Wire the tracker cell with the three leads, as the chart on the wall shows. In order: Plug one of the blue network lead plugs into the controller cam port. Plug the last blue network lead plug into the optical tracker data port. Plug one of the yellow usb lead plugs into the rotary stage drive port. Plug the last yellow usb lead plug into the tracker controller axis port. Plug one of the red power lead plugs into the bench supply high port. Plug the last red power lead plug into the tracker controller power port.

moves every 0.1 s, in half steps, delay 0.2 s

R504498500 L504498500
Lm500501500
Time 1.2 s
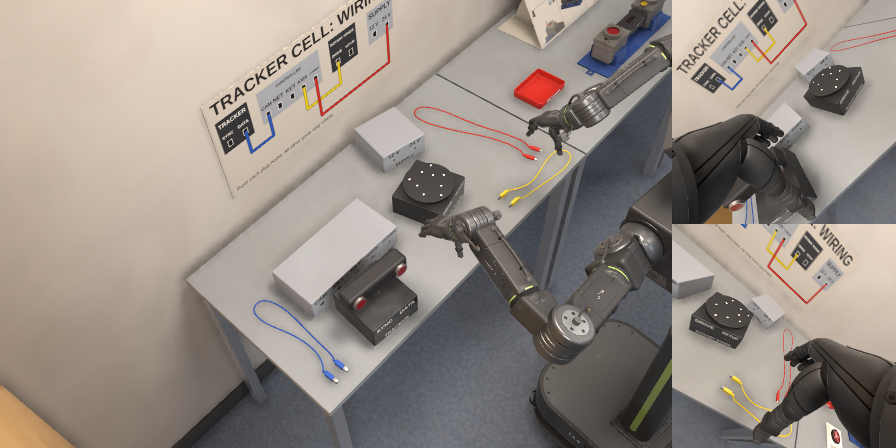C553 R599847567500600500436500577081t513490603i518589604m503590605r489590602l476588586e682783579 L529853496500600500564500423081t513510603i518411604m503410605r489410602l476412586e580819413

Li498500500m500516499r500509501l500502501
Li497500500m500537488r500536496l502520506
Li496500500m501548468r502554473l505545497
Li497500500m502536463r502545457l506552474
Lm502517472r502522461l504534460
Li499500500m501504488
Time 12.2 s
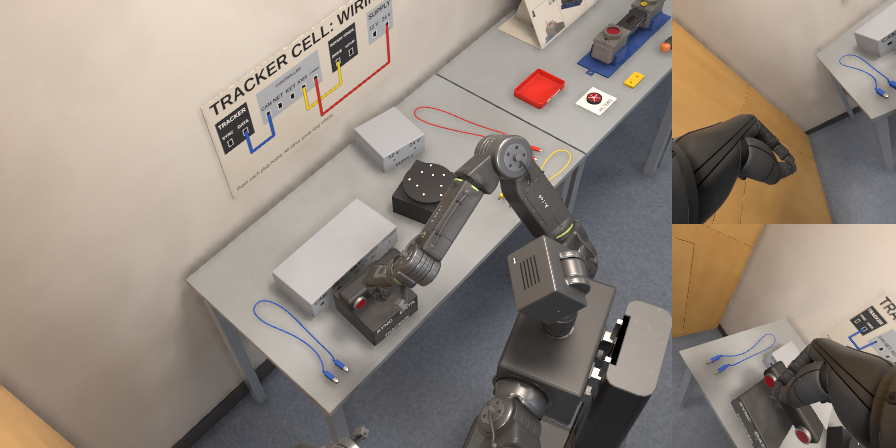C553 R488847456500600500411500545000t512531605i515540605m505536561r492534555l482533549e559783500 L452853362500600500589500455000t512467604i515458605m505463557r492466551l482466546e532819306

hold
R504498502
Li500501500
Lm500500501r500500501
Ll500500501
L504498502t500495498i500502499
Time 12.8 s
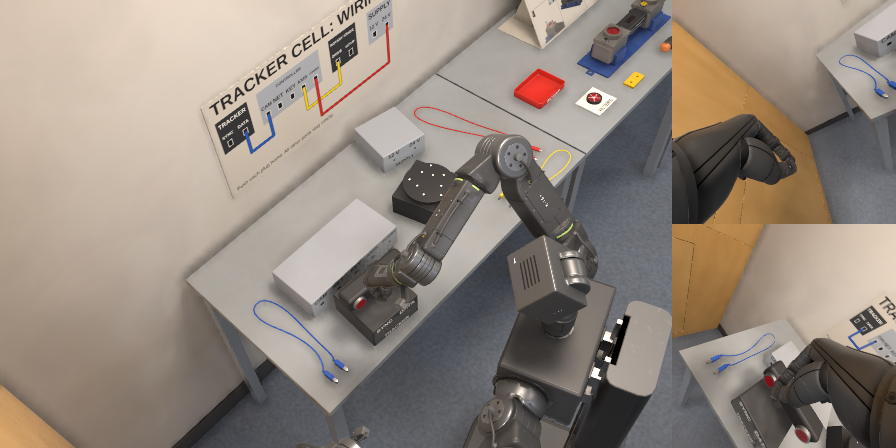C553 R488847456500600500411500545000t512531605i515540605m505536561r492534555l482533549e559783500 L452853362500600500589500455000t512468604i515459605m505463557r492466551l482466546e532819306

Ll501500500
Lm500500499r500500499
Li500501499
Rt500503499 L502500500
L498506500502498502500
L488518503506494504500t501495498e490522497
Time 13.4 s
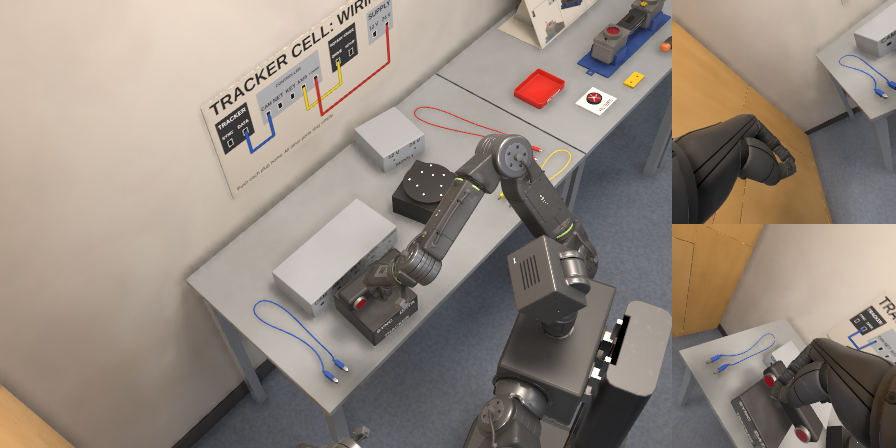C553 R488847456500600500411500545000t512531605i515540605m505536561r492534555l482533549e560783500 L453853363500600500589500455000t512468604i515460605m505463557r492466551l482466546e532819306

L474536507510490507500e482540493
Rt501504499r500500499l500500499 L461554516514486509500t501496498e468558494
L449568531519484513500i501500500e458570496
L445578557521486517500e444582503
L442582589525492523500e431584514
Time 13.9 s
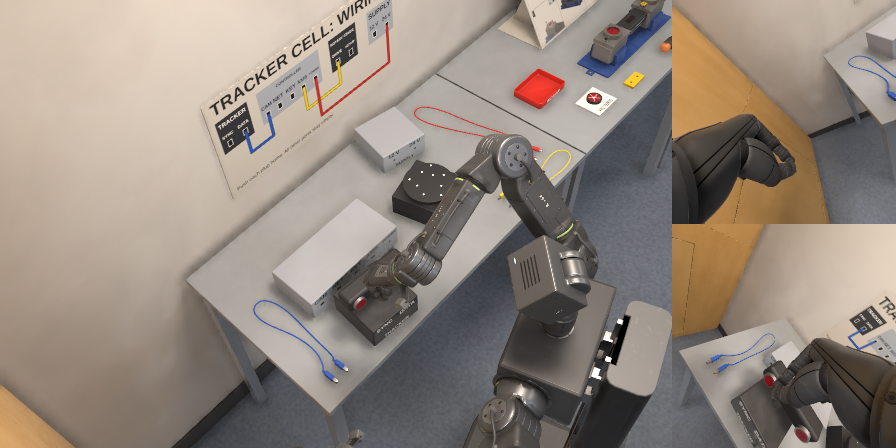C553 R488847456500600500411500545000t512531605i515540605m505536561r492534554l482533549e560783500 L446861364496600507592507462000t512468604i515460605m505463557r492466551l482466546e528827305

L448578625525502527500t500496499e417582524
L460568660527512529500
L477552687526524531500e401558553
Re494494498 L500538704526534533500e399538563
Re494496498 L527524707524544533500e403516571
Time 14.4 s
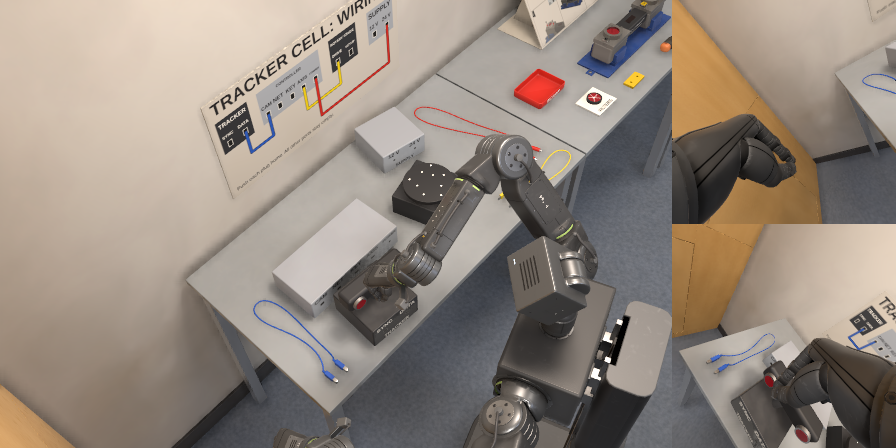C553 R488847456500600500411500545000t512531605i515540605m505536561r492533554l482533549e560783500 L435875389481595524589527463000t512468604i516460605m505463557r492466551l482466546e512842311

Re496502500 L548514698518550533500e410496573
Re498506500 L565508677512552529500e422478572
L574508648507552524500e435466567
L574510616503548520500e449464557
L564510585499540514500e462464546
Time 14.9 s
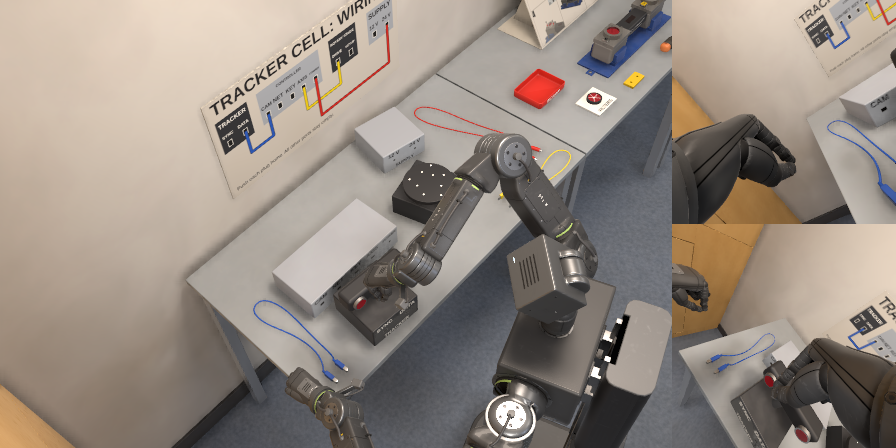C553 R488847456500600500411500545000t512531605i515540605m505536561r492533554l482533549e559783500 L443879427473586542566549443000t512468604i516460605m505463557r492466551l482466546e495842324

L551510555497530510500e474472535
L534506532e483480525
L519502517498510504500
hold
hold
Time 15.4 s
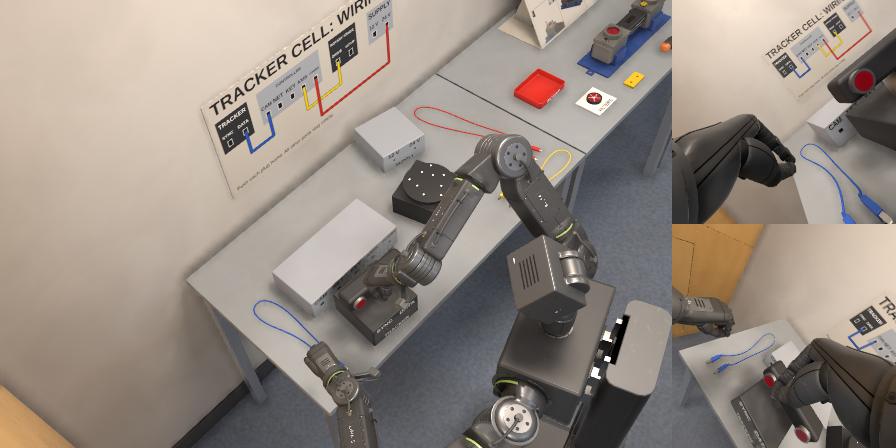C553 R488847456500600500411500545000t512531605i515540605m505536561r492533554l482533549e559783500 L451881438475585546551552431000t512468604i516460605m505463557r492466551l482466546e490838330

hold
hold
Li500500499
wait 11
Rt500503499 Li500499500
hold
hold
Ri501501500
Rt501504499m500500499
hold
Ri500501500
hold
hold
R505502514504498504500
R506508534508496510500
R507514566517494519500
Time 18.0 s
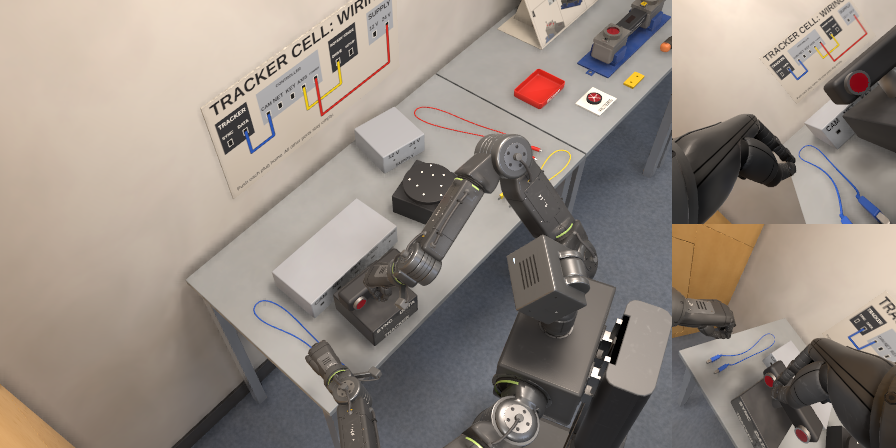C553 R488847456500600500411500545000t512531605i516540605m505536560r492533554l482533549e560783500 L452881439476585547549552431000t512468604i516460605m505463557r492466551l482466546e489837331

R509520598525492527500e544496542
R514524623530490533500e555502555 L501502514502498502500
R519526637532488532500e554524581 L498506532506496504500
R523528641532488530500e555544599 L495512562512494507500
R525532645531488528500e556562609 L493518590521494511500
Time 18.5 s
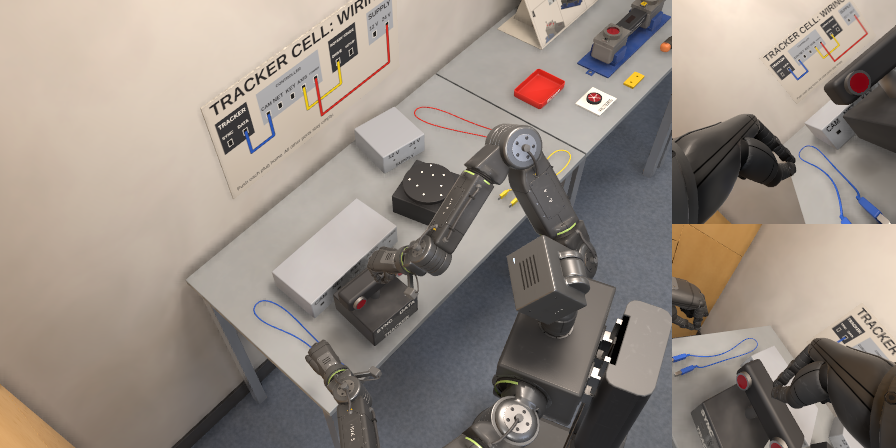C553 R489851475482597515410478538000t512531605i516540605m505536560r492533554l482533549e568784509 L451881440475584547550553432000t512468604i516460605m505463557r492466551l482466546e488838333

R527540643529488527500e560582615 L495528608525502515500
R531546639529490527500e566600617 L504534614525514517500
R537558632529490525500e572628617 L509542608519526519500
R542570624529492523500e582654612 L511546598513536517500
R546586614527494521500e587670598 L506554584507534516500
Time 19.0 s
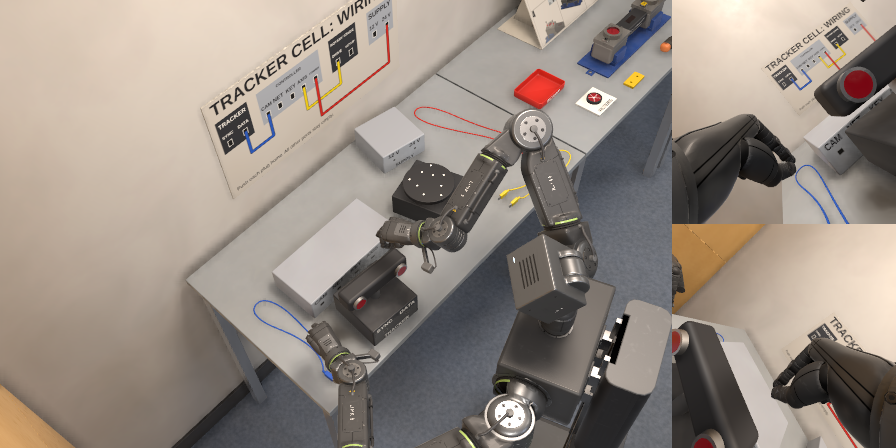C553 R493858501465588531413457525000t512531605i516540605m505536560r492533554l482533549e578795528 L450886458470576558544565438000t512468604i516460605m505463557r492466551l482466546e481847344

R549600602527496519500e590676576 L498560574505526512500
R552616581525498515500e583664552 L493560562502516508500
R555628561523498513500e574650530 L489556553
R544628546518498509500e551622515 L486548545
R530622537516498507500e528598505 L488544537e508538536
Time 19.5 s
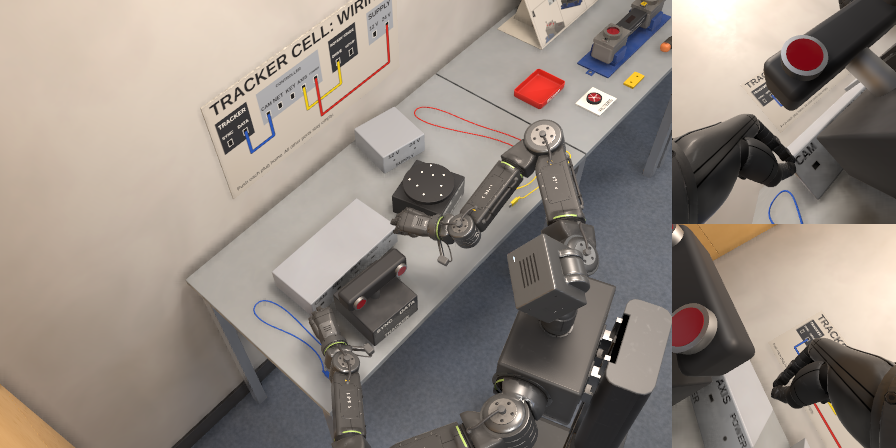C553 R501876522453577543419443512000t512531605i516540605m505536560r492533554l482533549e594827546 L450897475475571566526571434000t512468604i516460605m505463557r492466551l482466546e479863358

R506604534e504574500 L491532526e506534536
R488584533506500504500e490556499 L495518514e505522522
R476564531e476540497 L498506506500500500500
R471552529
R477536521
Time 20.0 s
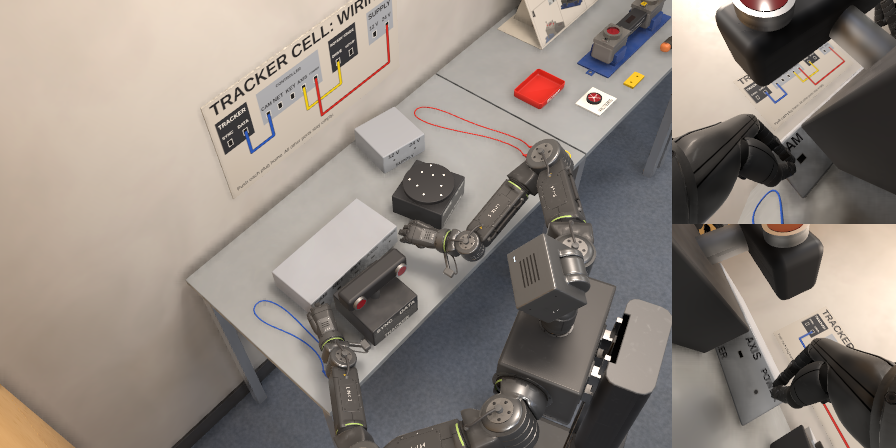C553 R503899531449571550421439507000t512531605i516540605m505536560r492533554l482533549e599848548 L448904481475571566525571434000t512468604i516459605m505463557r492466551l482466546e480872366

hold
R494506506
hold
Li500500499
hold
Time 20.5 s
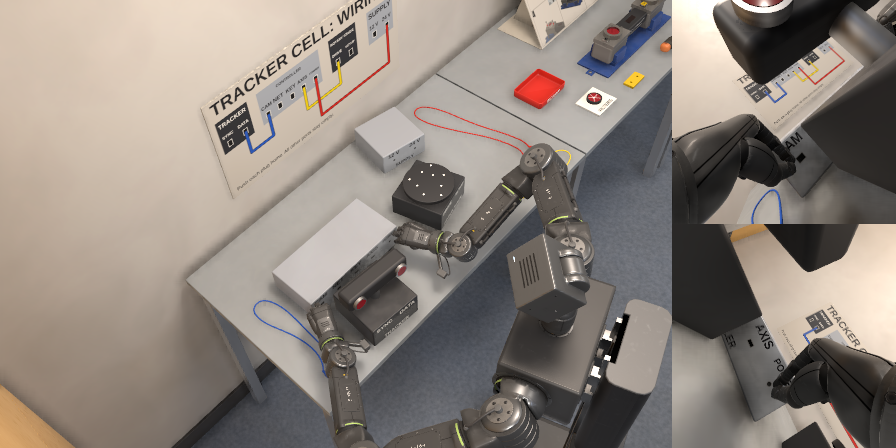C553 R500904534449570550421438507000t512531605i516540605m505536560r492533554l482533549e597850548 L448904481475571566525571434000t512468604i516459605m505463557r492466551l482466546e480872366

R502498498
hold
hold
L500498496
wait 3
Li500499500
hold
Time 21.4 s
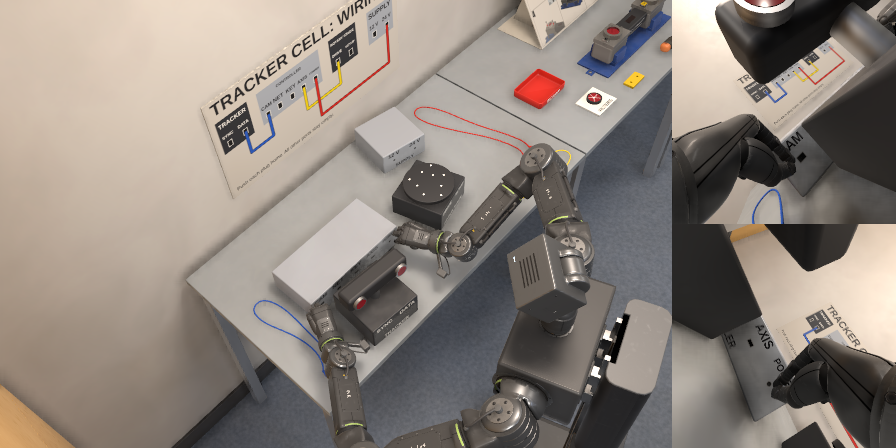C553 R500904534449570550421439507000t512531605i516540605m505536559r492534553l482534548e597850548 L448904481475571566525571434000t511468604i516460605m505463557r492466551l482466546e480872366

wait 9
Lt500497499
hold
hold
Li500499500
Rt500503499i500502500
hold
hold
Ri500501500 Li500499500
Rr500501499
Ri500501500
Rt501504499i500501500l500501499
Ri500501500
Li500499500
hold
hold
hold
hold
Li500499500
hold
hold
hold
hold
Li500499500
hold
hold
Lt501496499
hold
hold
hold
hold
Li500499500
hold
hold
hold
hold
Li500499500
hold
hold
hold
Rt500503499
Li500499500
hold
Ri500501500 Lt500497499
Ri500501500m500500499
Ri500501500
Ri500501500 Li500499500
Ri500501500
Ri500501500
Ri500501500
Rt501504499i500501500 Li500499500
Ri500501500
hold
hold
hold
Li500499500
R498498500 L498498500
R492498506 L492498506
R487498513 L489498513
R485500515 L487498515
R485500515 L487500513i500499500
R489498511 L489498511
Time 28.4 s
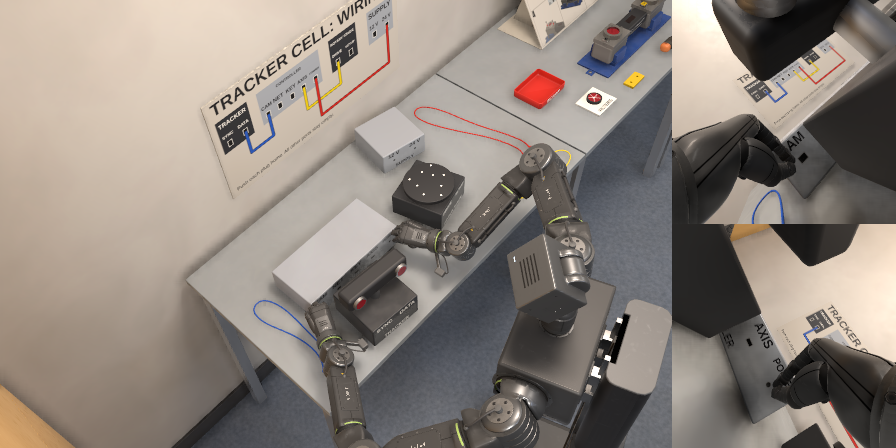C553 R498904536449570550421439507000t512531605i516540605m505536559r492534553l482534548e596850548 L446904483475571566525571434000t511468604i516460605m505463557r492466551l482466546e480872368

R492498506 L488498509t501496499
R490498506i500503500 L485498511i500498500
R488498507 L479500513
R486500507t501504498 L473500515t501495498i500495501
R482500509i500505501 L467502518i500493502
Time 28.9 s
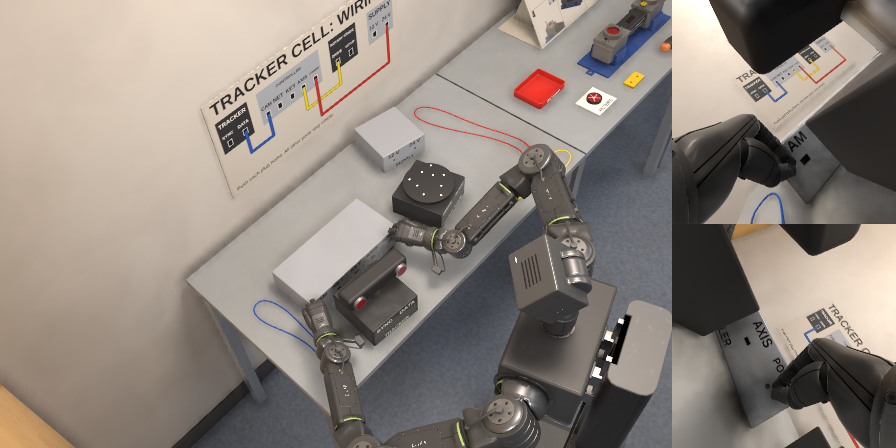C553 R497903537449571549421439507000t511530605i516537603m505536559r492534553l482534548e594850548 L444903485476571567525571434000t510471604i516465603m505463557r492466551l482466546e480873371

R480500509t501506498i500506501 L463502522t502489497i500496501m500500501
R481502511t501507498i500506501m500500499r500500499 L461504524t502487497r500500501
R481502513i500508502l501500499 L463504526t502485497i500495502l500500501
R481504513t502511497i500505501 L465502524i500495502m500500501
R481504515t502512497i501501499 L467502526t502484496
